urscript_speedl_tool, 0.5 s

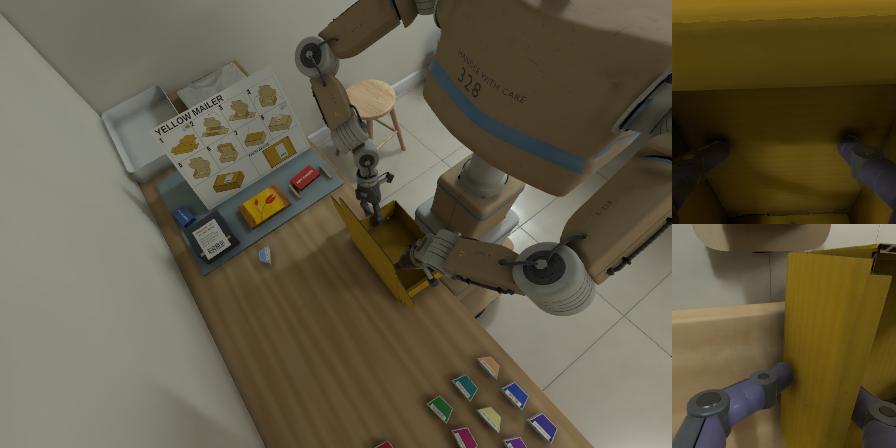R 4 924 507, 3 95 -32, 52 -29 -81, 3, tips 0 -1 144, 0 19 144. L 89 931 375, -21 93 32, -84 0 -55, 79, tips 0 47 146, 0 -48 146. Base. Camera 950, -10 88 47, 99 11 0

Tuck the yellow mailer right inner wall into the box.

speedl(in_tool([0.001, -0.002, 0.004, 0.11, 0.01, -0.03]), a=5) # right
rq_move(255) # right
set_thumb([0.000, 0.000, 0.000]) # right
set_index([0.000, -0.004, -0.001]) # right
speedl(in_tool([-0.090, 0.006, -0.007, 0.00, -0.16, 0.00]), a=5) # left
rq_move(97) # left
set_thumb([0.000, 0.000, 0.000]) # left
set_index([0.000, 0.000, 0.000]) # left
set_base([0.000, 0.000, 0.000])
